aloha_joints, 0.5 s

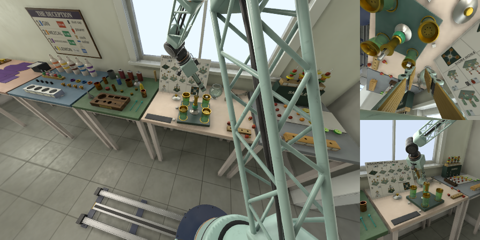R joints -31 40 92 -41 59 -60, 822 262 170, 24 -51 -83, 89 45 -1, 34. Torso joints 32. Base. Camera 56 229 659, 64 16 -75, 25 -97 0
[-0.549, 0.697, 1.606, -0.711, 1.038, -1.055, 0.19, 0.032, 0.000, 0.000, 0.000]

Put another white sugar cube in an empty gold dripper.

[-0.520, 0.716, 1.663, -0.696, 0.741, -1.360, 0.19, 0.032, 0.000, 0.000, 0.000]
